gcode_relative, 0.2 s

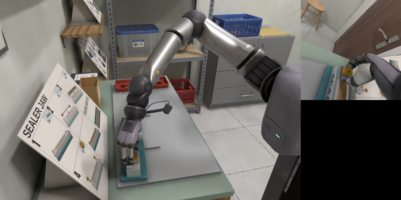R 508 -46 88, 0 0 -100, 51 86 0, 23, tips 12 21 104, 20 56 105, 5 57 106, -8 36 47. Base. Camera 525 413 544, -13 -85 -51, -99 16 -1

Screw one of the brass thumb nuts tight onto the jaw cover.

G91 G1 X0.5 Y-0.3 Z-0.4 A-0.4 B0.1 C2.4 S20.5
M100 (thumb) -0.1 -6.9 1.5
M100 (index) 0.3 1.7 0.4
M100 (middle) 0.1 5.2 1.6
